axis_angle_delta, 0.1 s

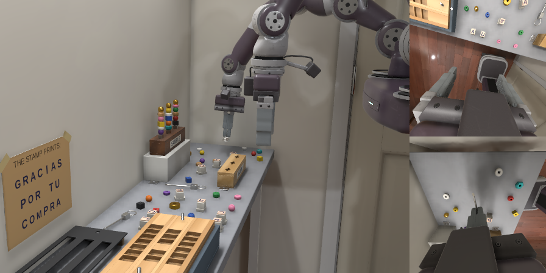R 539 -282 72, 5 8 -100, -99 -11 -6, 2. L 385 282 206, 0 0 -100, 0 -100 0, 94. Base. Camera 337 1243 424, 17 -96 -23, -98 -18 2

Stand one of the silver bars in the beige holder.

right position: -0.7 2.7 1.6; rotation: -0.44 -0.41 0.80 8.8; gripper: 0.0
left position: 0.0 0.0 0.0; rotation: -0.56 -0.82 -0.11 0.1
base: 0.0 0.0 0.0
